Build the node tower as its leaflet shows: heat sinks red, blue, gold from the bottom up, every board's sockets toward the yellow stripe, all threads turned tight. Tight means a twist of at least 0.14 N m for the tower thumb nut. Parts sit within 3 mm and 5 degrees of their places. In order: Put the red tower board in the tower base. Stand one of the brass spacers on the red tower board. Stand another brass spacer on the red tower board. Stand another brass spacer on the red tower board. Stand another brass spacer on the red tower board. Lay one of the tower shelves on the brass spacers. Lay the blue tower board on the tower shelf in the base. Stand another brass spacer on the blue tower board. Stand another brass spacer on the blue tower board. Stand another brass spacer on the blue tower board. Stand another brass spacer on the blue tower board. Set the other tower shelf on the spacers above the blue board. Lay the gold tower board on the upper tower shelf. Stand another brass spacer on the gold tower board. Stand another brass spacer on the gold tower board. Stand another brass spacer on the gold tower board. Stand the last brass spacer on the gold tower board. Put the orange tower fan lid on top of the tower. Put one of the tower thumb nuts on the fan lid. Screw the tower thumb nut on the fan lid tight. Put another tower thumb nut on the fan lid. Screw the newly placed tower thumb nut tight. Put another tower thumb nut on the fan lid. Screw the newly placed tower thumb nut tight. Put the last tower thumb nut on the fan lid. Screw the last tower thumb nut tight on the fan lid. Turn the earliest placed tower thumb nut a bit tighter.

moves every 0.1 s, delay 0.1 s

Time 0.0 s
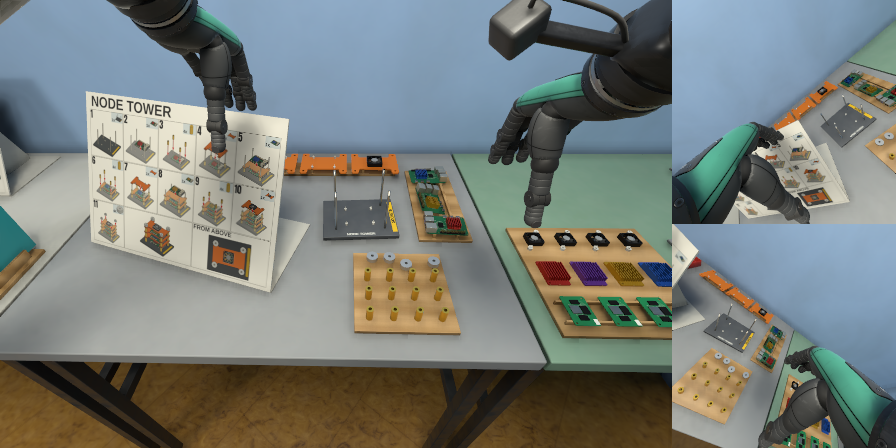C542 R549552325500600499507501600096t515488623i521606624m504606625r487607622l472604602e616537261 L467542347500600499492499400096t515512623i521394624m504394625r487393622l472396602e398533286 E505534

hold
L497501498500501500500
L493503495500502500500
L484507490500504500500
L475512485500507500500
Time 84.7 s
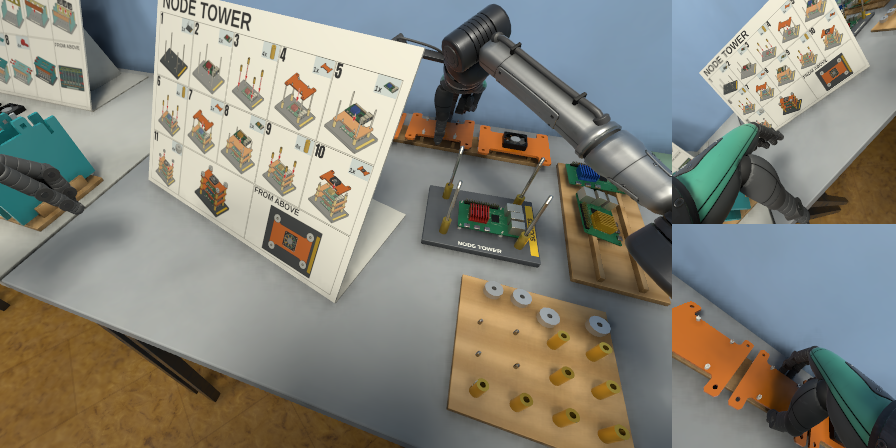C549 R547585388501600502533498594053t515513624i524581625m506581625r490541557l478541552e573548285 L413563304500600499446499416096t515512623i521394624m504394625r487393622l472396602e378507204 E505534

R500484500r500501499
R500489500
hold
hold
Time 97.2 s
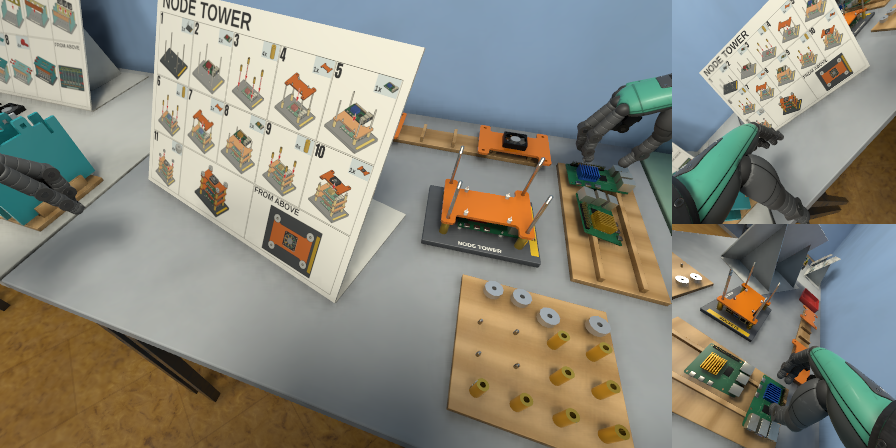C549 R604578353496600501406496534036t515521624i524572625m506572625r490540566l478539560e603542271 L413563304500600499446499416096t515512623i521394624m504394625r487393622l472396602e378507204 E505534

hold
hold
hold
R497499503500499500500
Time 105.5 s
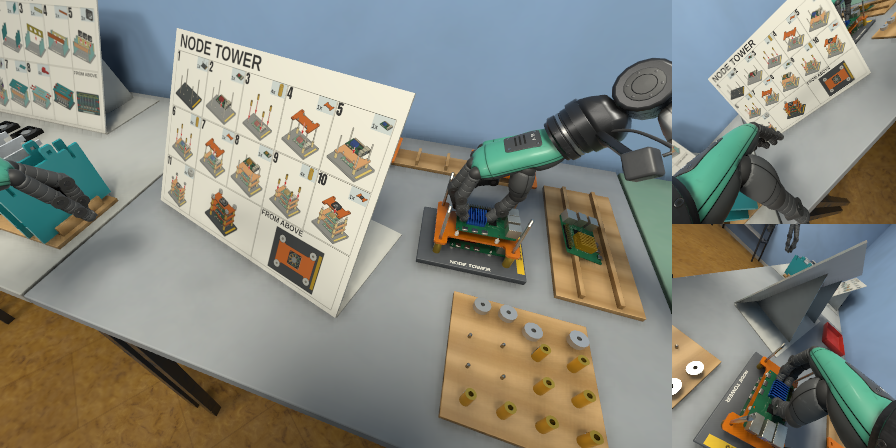C547 R551585336496600501404496526021t515529624i524565625m506565625r490543556l478542550e608561259 L414565308500600500446500416096t515512623i521394624m504394625r487393622l472396602e377510208 E505534

R500505500
Re502498499
hold
R500500499
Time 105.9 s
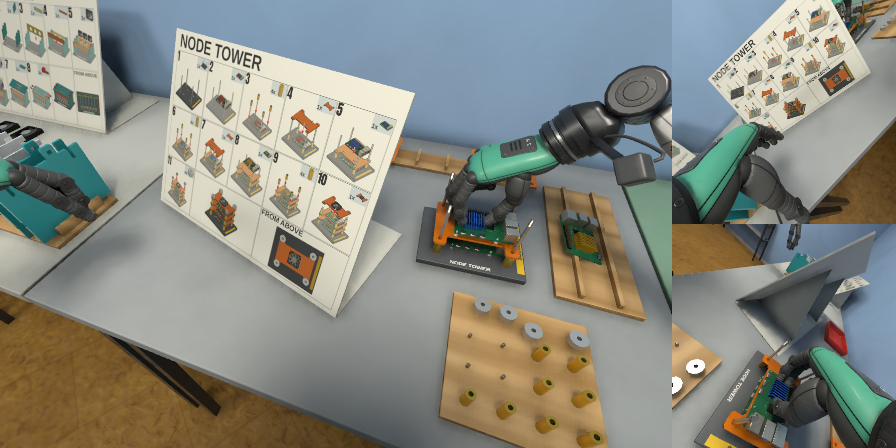C547 R551586336497600500404497527021t515529624i524565625m506565625r490543556l478542550e608561259 L414565308500600500446500416096t515512623i521394624m504394625r487393622l472396602e377510208 E505534

hold
Rt500511497i499494498m500494498
R500500500t500504499i500498499m500498499
Rt500499500i500501500m500501500
Rt500499500i500502500
Rt500498500i500502500m500502500
Rt500498500i500502500m500503500
Rt500496500i500503500m500504500
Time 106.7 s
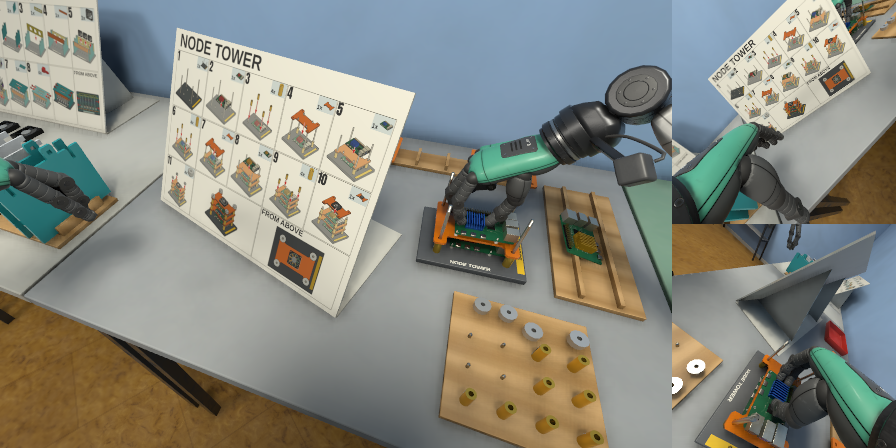C547 R551586336497600500404497527025t515527624i524567625m506567625r490543556l478542550e608561259 L414565308500600500446500416096t515512623i521394624m504394625r487393622l472396602e377510208 E505534

Rm500502500
Rt500496500
hold
hold
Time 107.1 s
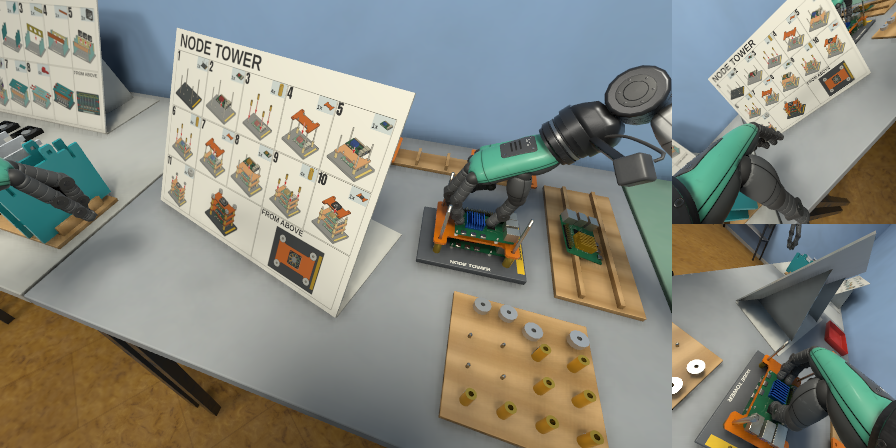C547 R551586336497600500404497526032t515523624i524570625m506570625r490543556l478542550e608561259 L414565308500600500446500416096t515512623i521394624m504394625r487393622l472396602e377510208 E505534

hold
Rt501500500
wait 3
R500499500
R500495500t500501500
R500488500t500501500r500499502l500499501
R500478500t499500500m500501500r500498504l500499503
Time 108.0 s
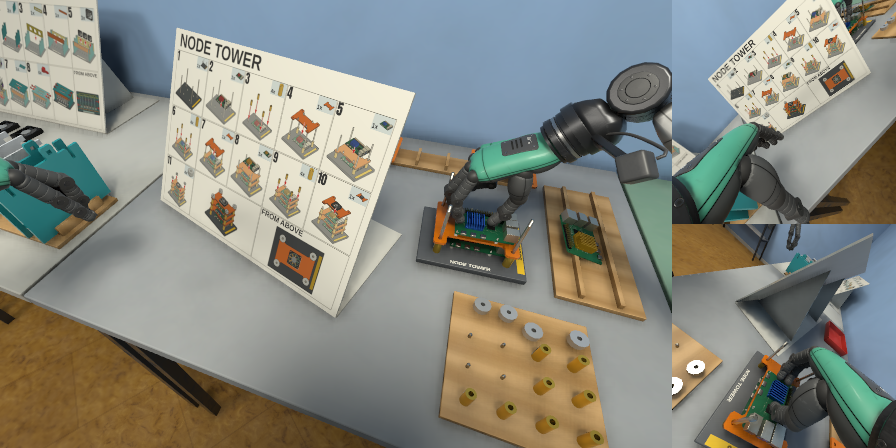C547 R551585336497600500404497527032t516523624i524570625m506570625r490543556l478542551e608561259 L414565308500600500446500416096t515512623i521394624m504394625r487393622l472396602e377510208 E505534

R500470500i500501500r500497505l501498506
R500467499r500499506l500500504
R500468499l500500502
R500475500r500501503l500500502
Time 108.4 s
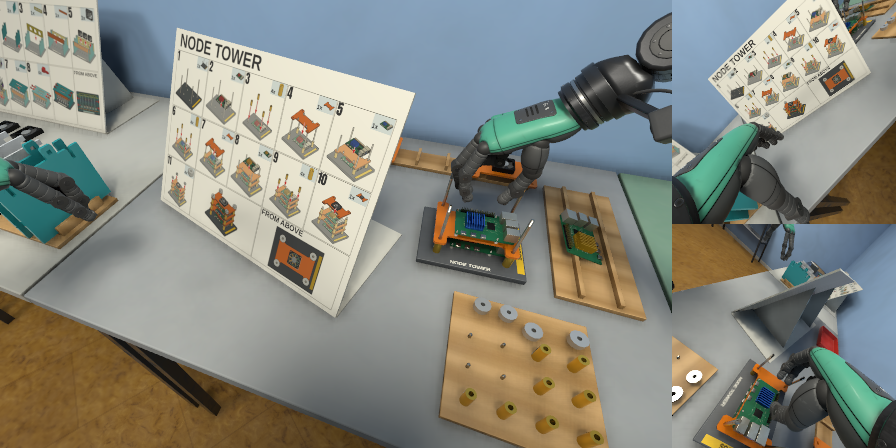C547 R551573336497600500404497526033t515523624i524571625m506571625r490541562l478540556e608557262 L414565308500600500446500416096t515512623i521394624m504394625r487393622l472396602e377510208 E505534

R500484500r500500502
R500492500r500500502
Rl501500502
Rr500499501
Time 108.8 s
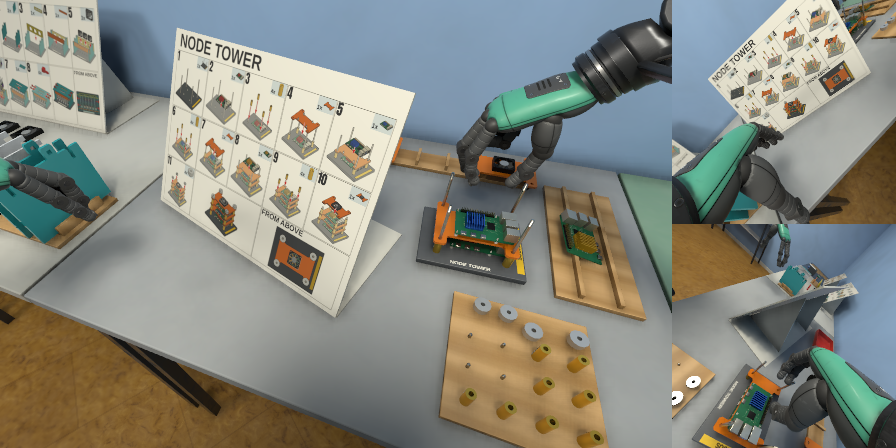C547 R551567336497600500404497526033t515523624i524571625m506571625r490541565l478540558e607554264 L414565308500600500446500416096t515512623i521394624m504394625r487393622l472396602e377510208 E505534

hold
Rl500499501
R500496500 L500496499
R500489499e497493499 L499489499e498493498
R500481499501500501500e494486497 L499482499e497485499
R500475499e492481497 L500477498501500500500e496480499
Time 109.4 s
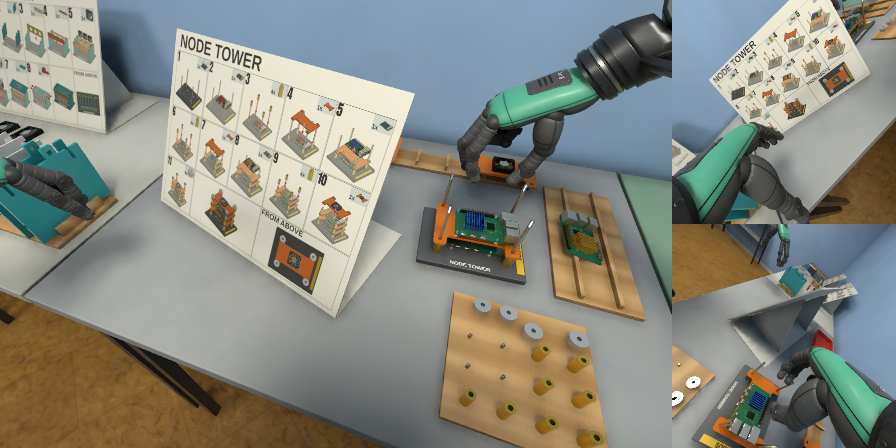C546 R551566336497600500404497526033t515523624i524571625m506571625r490540566l478539560e607554264 L414564308500600500446500416096t515512623i521394624m504394625r487393622l472396602e377510208 E505534

R500475498e491480499 L500474498e496481500
R500475499e492479499 L500475500e496482500
R500479500e493479498 L500479501e496482501
R500481500e494479497 L500480500e497481501
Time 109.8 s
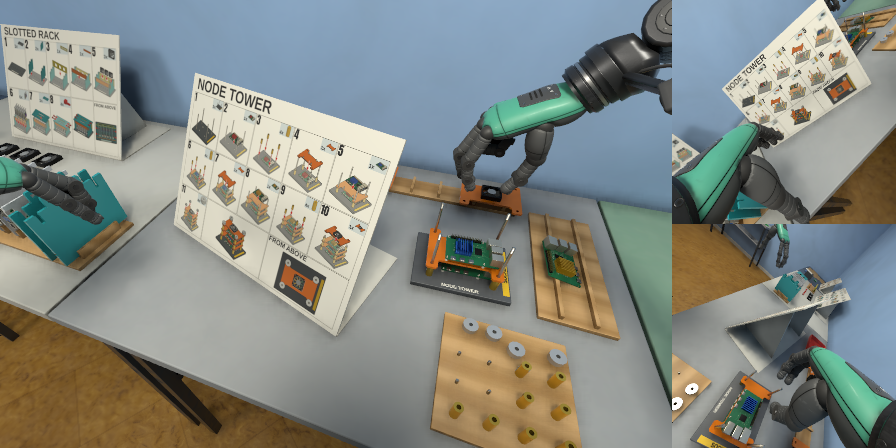C543 R551566341496600501404496526033t515523624i524571625m506571625r490540566l478539560e604557269 L414565313500600501445501416096t515512623i521394624m504394625r487393622l472396602e376513213 E505534

R500480500e494478497 L500479500e497481501
R500479500e494478498 L500479500e497481501
R500480500e494479498 L500480500e497481501
R500480500e495479498 L500480500e498481501
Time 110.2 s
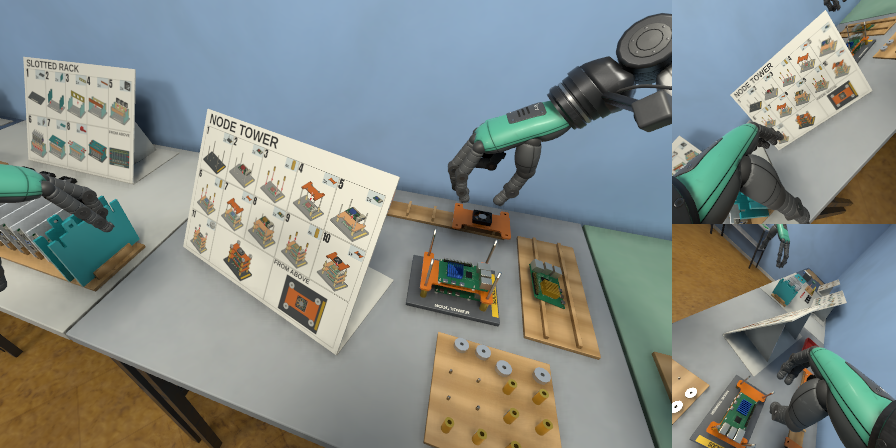C541 R552568345496600501404496526033t515523624i524571625m506571625r490540566l478539560e602559272 L414567317500600501445501416096t515512623i521394624m504394625r487393622l472396602e375516218 E505534

R500480500e495479498 L500480500e498481501
R500481500e494479498 L500481500e498481501
R500480500e494478498 L500479500e498480501
R500480500e494478499 L500478500e498479502
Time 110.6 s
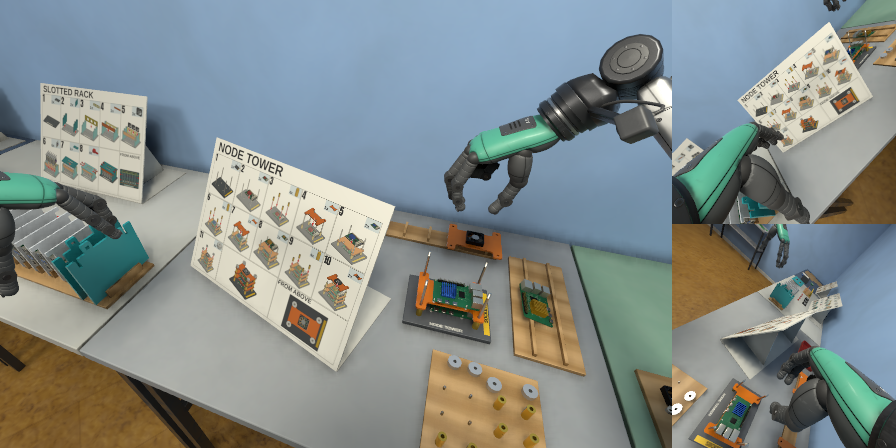C539 R552570349496600501404496527033t515523624i524571625m506571625r490540566l478539560e599560275 L415569321500600501445501416096t515512623i521394624m504394625r487393622l472396602e374518222 E505534

R500480500e494479499 L500479500e498479502
R500482500e494480499 L500482501e499479502
R500486501499500500500e494482498 L500486501499500500500e499480502
R500492500e495489499 L500491500e499486502
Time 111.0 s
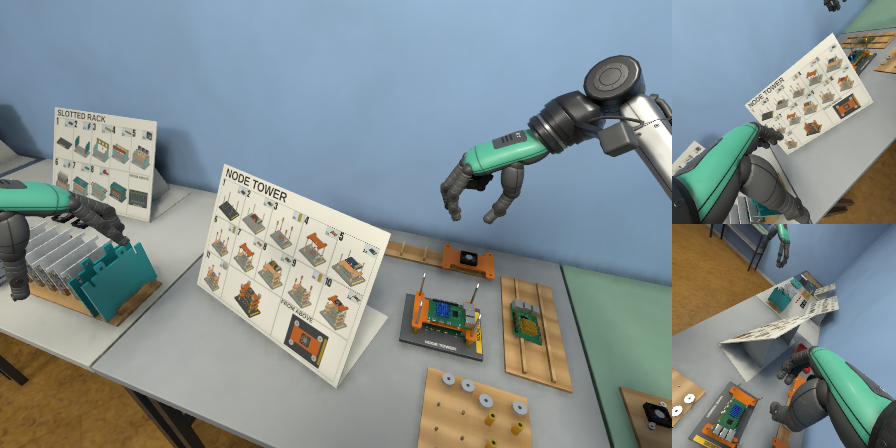C537 R552572353496600501404496527033t515523624i524571625m506571625r490540566l478539560e597562278 L415571325500600501445501416096t515512623i521394624m504394625r487393622l472396602e374520226 E505534

R500498500e497497500 L500497500e500494500
Re498502500
hold
hold
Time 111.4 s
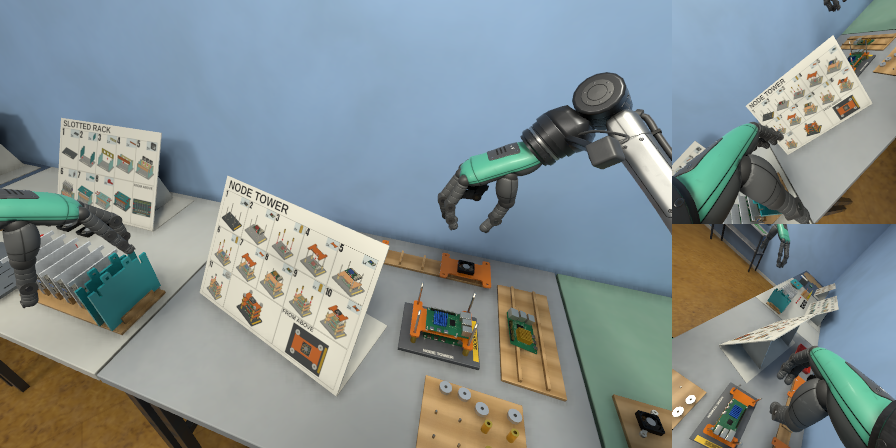C536 R552575354496600500404497527033t515523624i524571625m506571625r490540566l478539560e596563278 L415573326500600499445500416096t515512623i521394624m504394625r487393622l472396602e373521228 E505534

hold
R501502496t500502500i500497500m500497500
R502509491t500504500i500496500m500496500
R503519483500499500500m500496500
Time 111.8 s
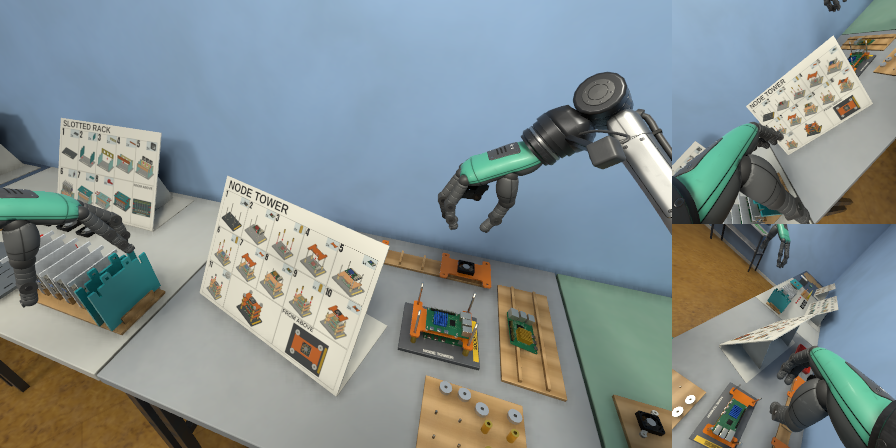C537 R553575353496600500404497526032t515523624i524571625m506571625r490540566l478539560e596564278 L415573326500600500445500416096t515512623i521394624m504394625r487393622l472396602e374520227 E505534

R505527476t500500501i500499500m500500501
R506534471501499500500t500503500i500499500m500499500
R506537468501498501500t500501500m500498500
R506539466t500504499m500497499
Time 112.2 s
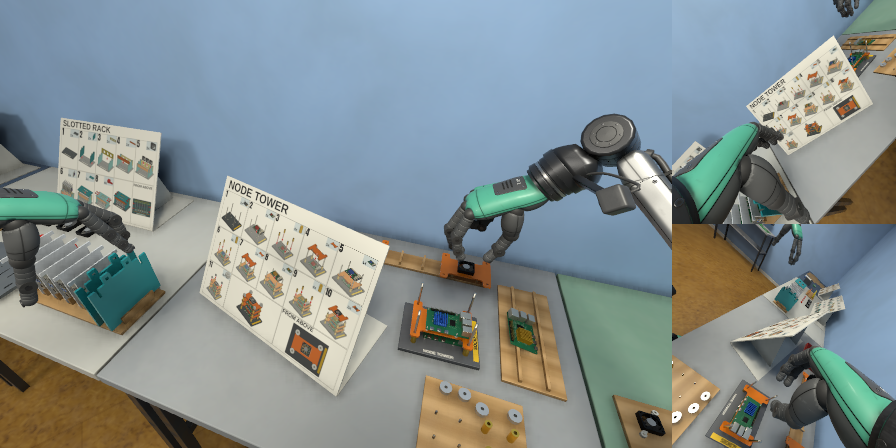C537 R554586344496600501403496525027t515526624i524568625m506568625r490540566l478539560e602572268 L415573326500600500445500416096t515512623i521394624m504394625r487393622l472396602e373520227 E505534

R506539466500498501500t501509498i499496500m500495499r500501498l501501498
R506540467t500501500i500501500m500499500r500501500l501500500
R506540467500498500500t500504500i500498500m500498500r500500499l500500499
R506539467500498500500t499495502i501501501m500503501r500500501l500500501
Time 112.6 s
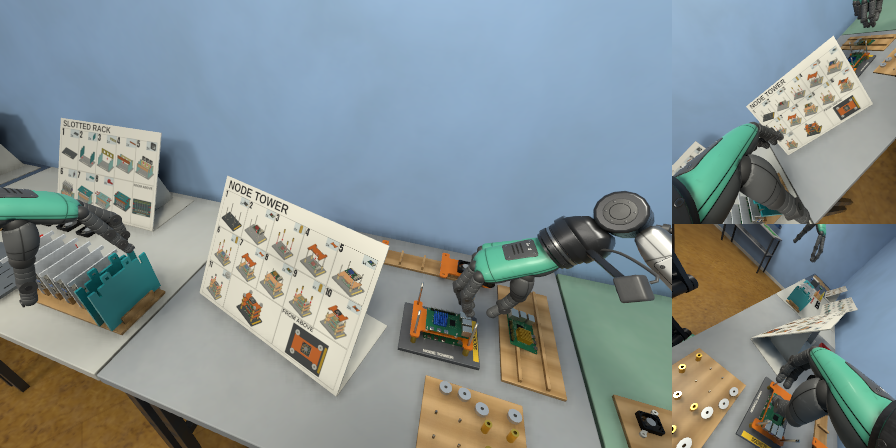C537 R557603330495600501403495523017t516533623i523565625m506563624r490541565l479540559e608578251 L415573326500600500445500416096t515512623i521394624m504394625r487393622l472396602e373520227 E505534

R506539466500498501500t500496501l500500501
R506540466500498501500r500500501
R507539467500498500500
R506535472500498500500
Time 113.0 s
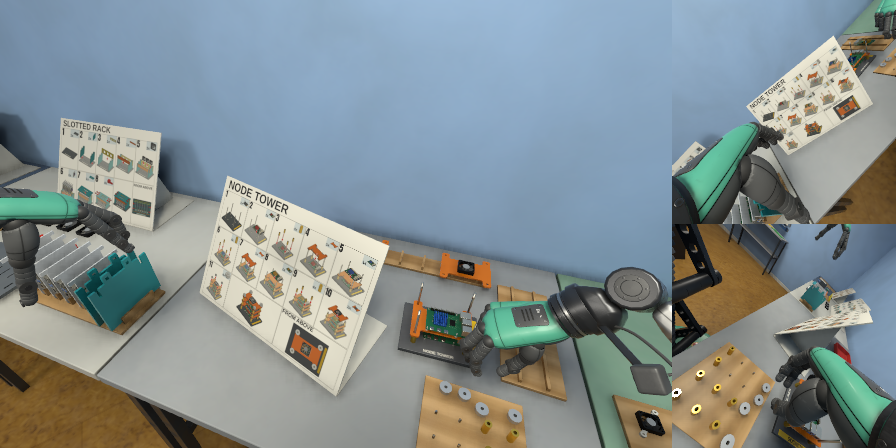C537 R559621315494600502402494520023t515528625i524566626m506566625r490540566l479539560e613580234 L415573326500600500445500416096t515512623i521394624m504394625r487393622l472396602e373520227 E505534

R504531477
R502524487
R501516495
R500508499
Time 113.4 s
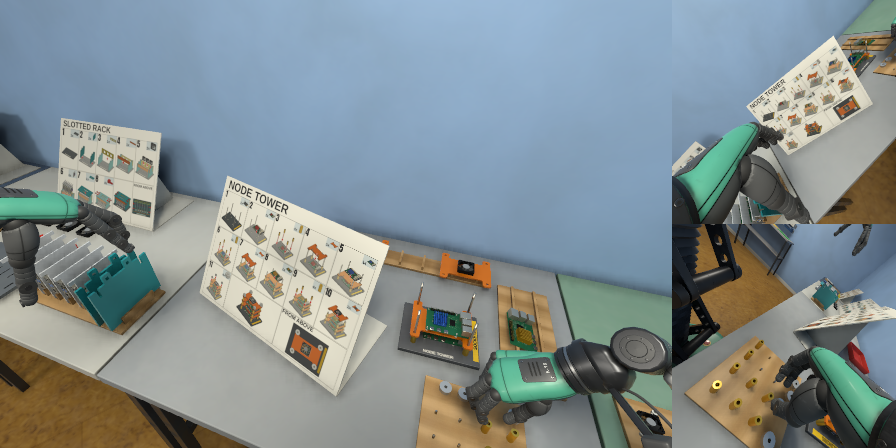C536 R561633306494600502402493519024t515528625i524566626m506566625r490540566l479539560e614580225 L415573326500600500445500416096t515512623i521394624m504394625r487393622l472396602e373520228 E505534

hold
hold
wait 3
R500499501
hold
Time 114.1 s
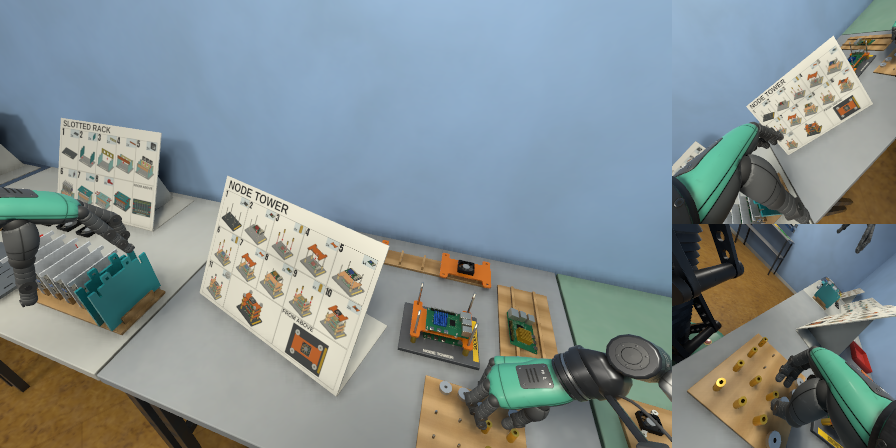C536 R561636305494600502402494519024t515528625i524566626m506566625r490540566l479539560e613580225 L415573326500600500445500416096t515512623i521394624m504394625r487393622l472396602e373520227 E505534

hold
hold
R500503501500500501500
R501507502
R501511502499499501500
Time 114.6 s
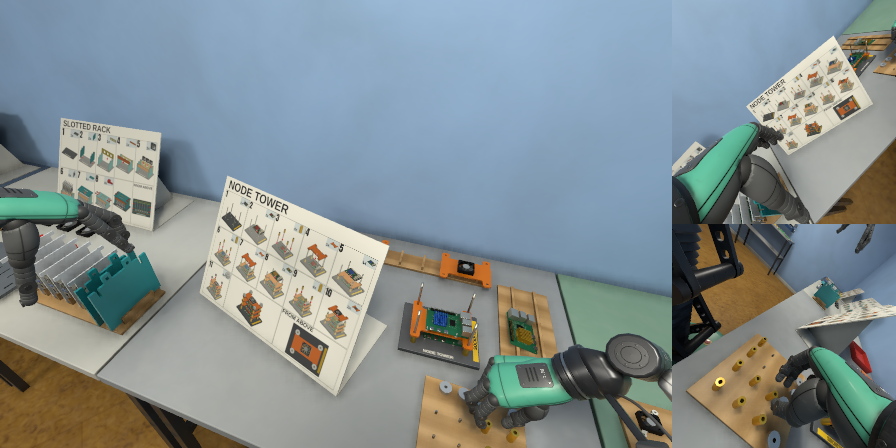C536 R561637306493600501402493519024t515528625i524566626m506566625r490540566l479539560e613581225 L415573326500600500445500416096t515512623i521394624m504394625r487393622l472396602e373520227 E505534

R501513502
R500512501
R500509500
hold
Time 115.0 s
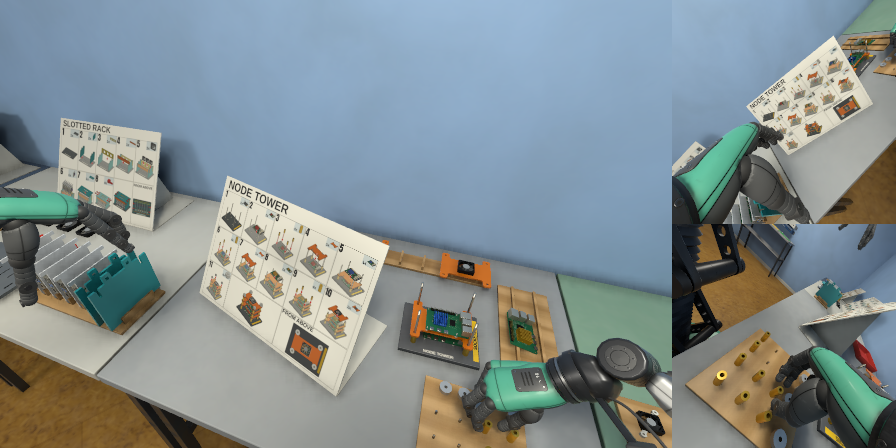C537 R561642306492600500402492518024t515528625i524566626m506566625r490540566l479539560e611583226 L415573326500600500445500416096t515512623i521394624m504394625r487393622l472396602e373520227 E505534

hold
hold
R500499500
R500498500
hold
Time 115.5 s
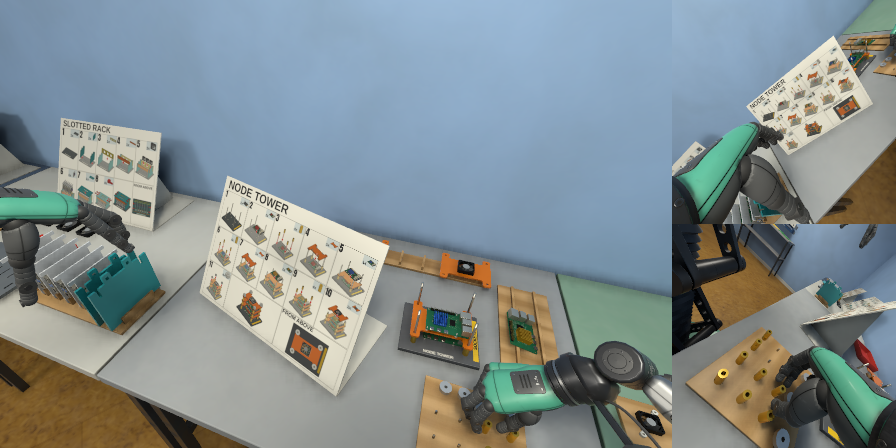C537 R561643306492600501402492518024t515528625i524566626m506566625r490540566l479539560e611583226 L415573326500600500445500416096t515512623i521394624m504394625r487393622l472396602e373520227 E505534

hold
hold
Rt500506500i500493500m500495500
hold
Rt500506500i499492499m500494500
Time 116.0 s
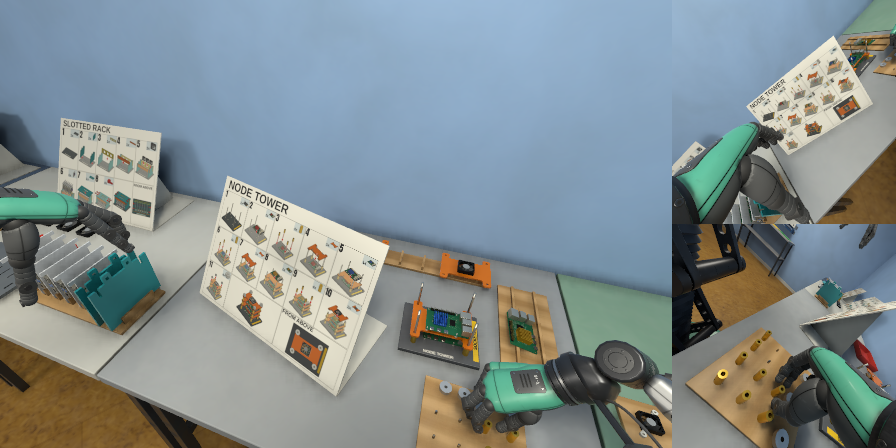C537 R561642306492600501402492518018t515530625i524563626m506564626r490540566l479539560e611583226 L415573326500600500445500416096t515512623i521394624m504394625r487393622l472396602e373520227 E505534

Rt500505500i499492499m500494500
Rt500505500m500494500
Rt500505500i500495500m500494500
Rt500502499i500499499m500499499
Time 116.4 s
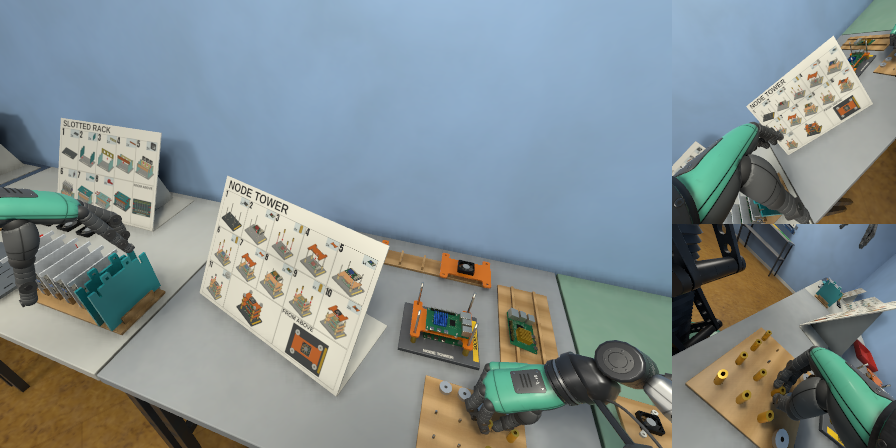C536 R561642306492600501402492518005t515536625i524555626m506557626r490540566l479539560e611583226 L415573326500600500445500416096t515512623i521394624m504394625r487393622l472396602e373520227 E505534

Rt500506498i499498499m500498498r500500499l500500499
Rt500508497i499497499m500497498r500500497l500500497
Rl501500497
Rt500506498r500500497
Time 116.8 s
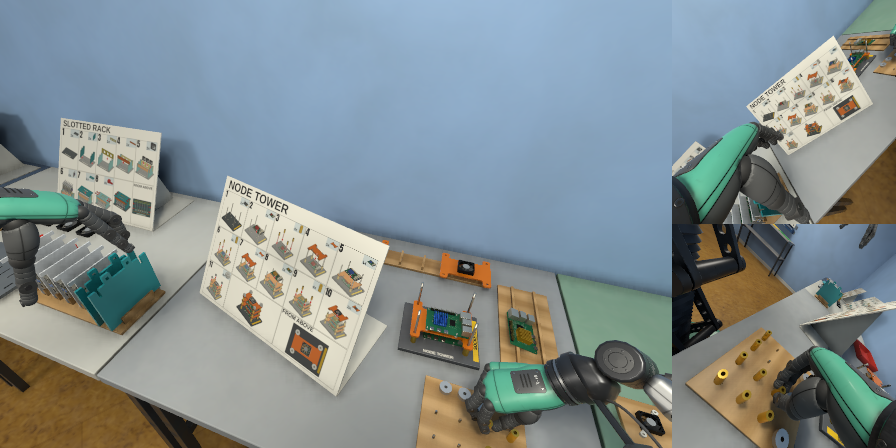C537 R561642306492600501402493518004t515537624i523555626m507557625r490540564l479539558e611583226 L415573326500600500445500416096t515512623i521394624m504394625r487393622l472396602e373520227 E505534

Rt500504499r500500497l501500498
Rl500500498
Rr500501498
Rl500501499
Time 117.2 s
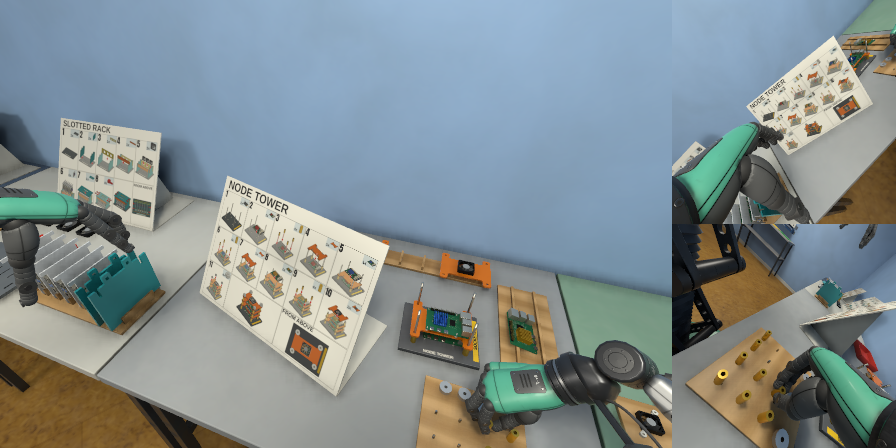C536 R561642306492600501402492518004t515536625i523554626m507557625r490540561l479539555e611583226 L415573326500600500445500416096t515512623i521394624m504394625r487393622l472396602e373520227 E505534

hold
R500496500
R500490500
R501482504500502500500
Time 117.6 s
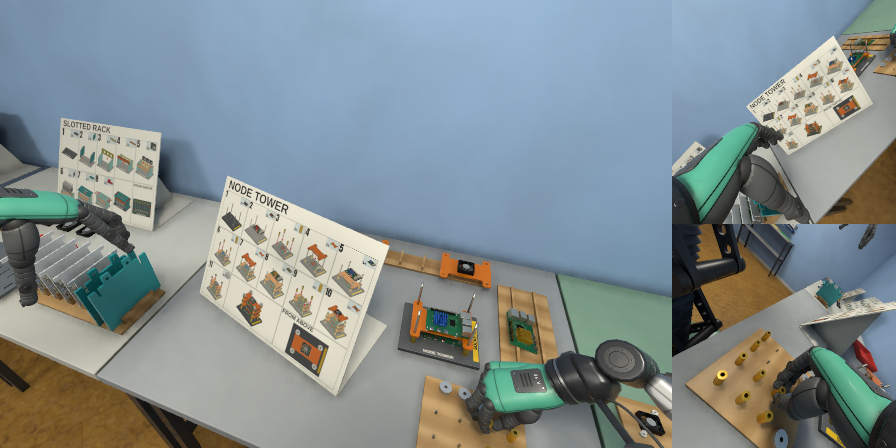C537 R561641306492600501402492518004t515536625i523554626m507557625r490541560l479540555e611583226 L415573326500600500445500416096t515512623i521394624m504394625r487393622l472396602e373520227 E505534

R502474511500505500500
R503469522500509500500
R505468534500513500500
R507469542500516500500
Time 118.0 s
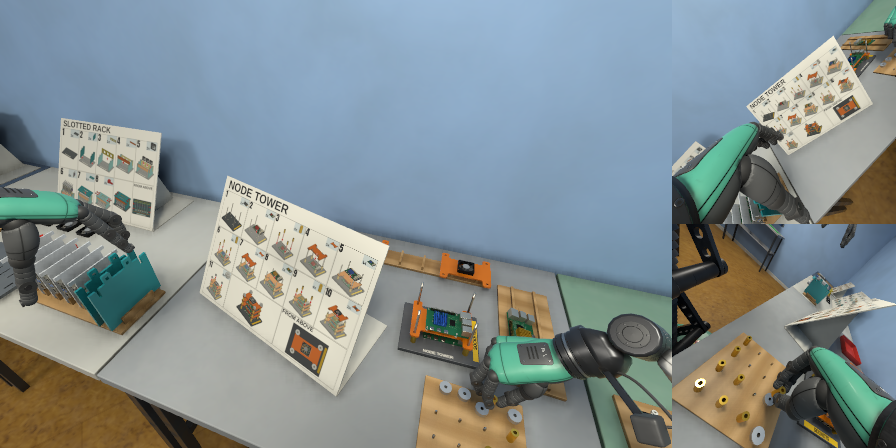C536 R562630313493600501404493527004t515536625i523554626m507556625r490541560l479540555e613581228 L415573326500600500445500416096t515512623i521394624m504394625r487393622l472396602e373520228 E505534

R507469544500517500500
R507469544501517500500t501506498r499501499
R507470544501517500500t501507498l500500499
R507474545501518499500t501508498r500501498
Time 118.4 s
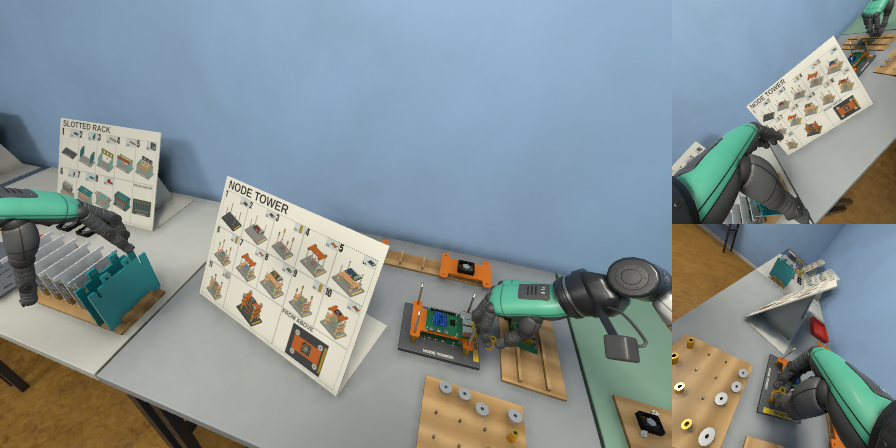C537 R565617332493600503414493550004t515537624i523554626m507556625r490542560l479540554e611581239 L415573326500600500445500416096t515512623i521394624m504394625r487393622l472396602e373520227 E505534

R507479546501518499500l500501498
R507487545501518500500i499496498
R506495542501516500500r500500499
R505502532501512499500
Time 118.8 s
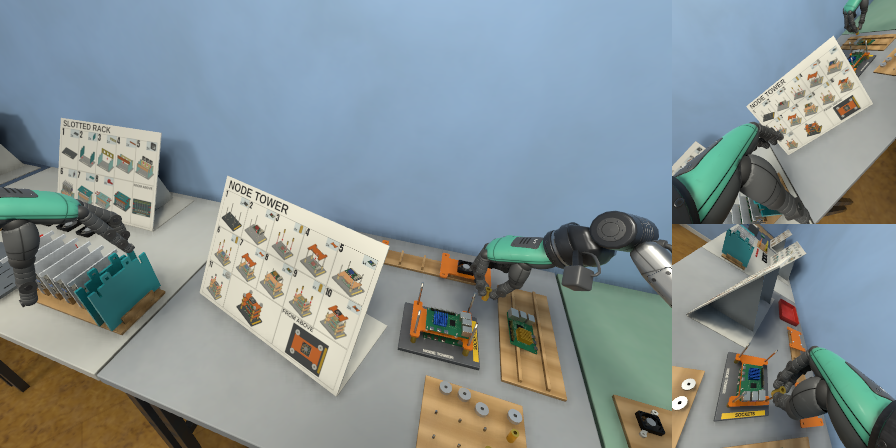C537 R568610352494600504430493571003t516537625i523554625m507557625r490542558l478541553e606580253 L415573326500600500445500416096t515512623i521394624m504394625r487393622l472396602e373520227 E505534

R503508517501507499500
R502509506
R500506501
hold
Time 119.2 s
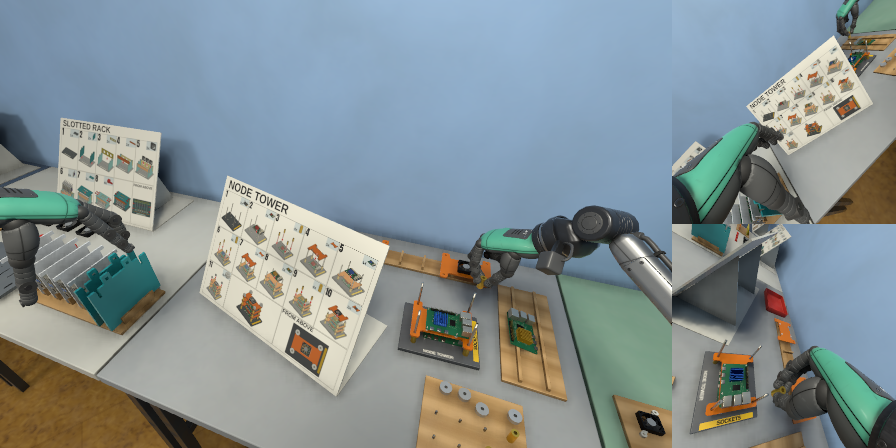C537 R570612359496600505436493577003t516537625i523554625m507557625r490542558l478541552e602580258 L415573326500600500445500416096t515512623i521394624m504394625r487393622l472396602e373520227 E505534

hold
hold
hold
R500503500
R499507500
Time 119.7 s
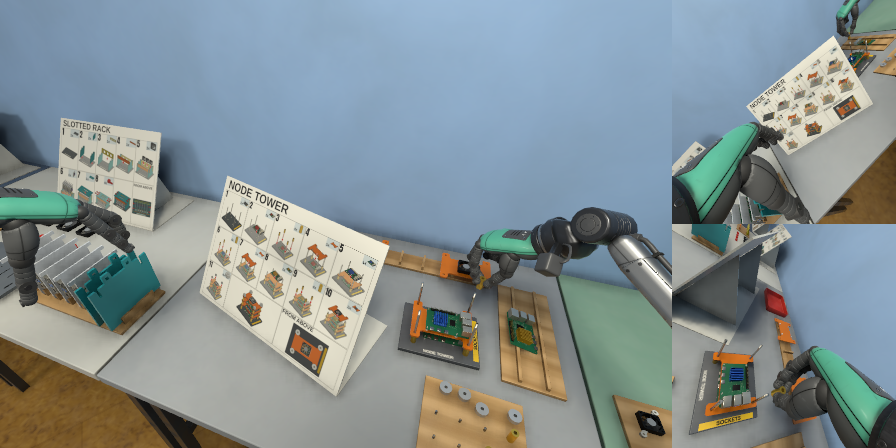C537 R569612359496600506436493576003t516537625i523554625m507557625r490542558l478541552e602580258 L415573326500600500445500416096t515512623i521394624m504394625r487393622l472396602e373520227 E505534

R498509500
R499508500
hold
R500501500500501500500
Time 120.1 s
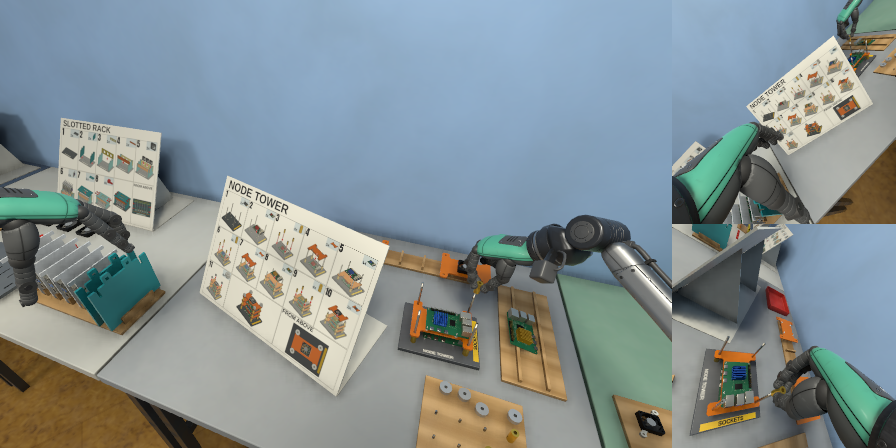C537 R569616359496600506436493576003t516537625i523554625m507557625r490542558l478541552e601581258 L415573326500600500445500416096t515512623i521394624m504394625r487393622l472396602e373520227 E505534

hold
hold
R500502500
R499505500
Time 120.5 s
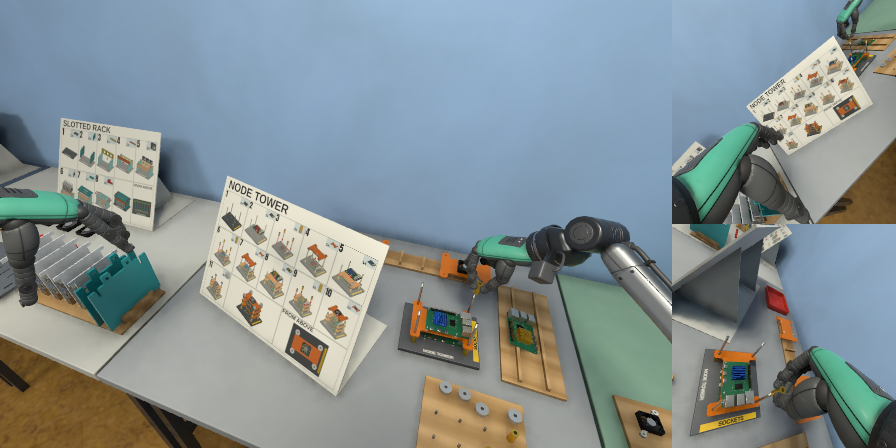C537 R569616359496600506437493577003t516537625i523554625m507557625r490542558l478541552e601582258 L415573326500600500445500416096t515512623i521394624m504394625r487393622l472396602e373520227 E505534

R499506500
R500505500
R500503500
hold
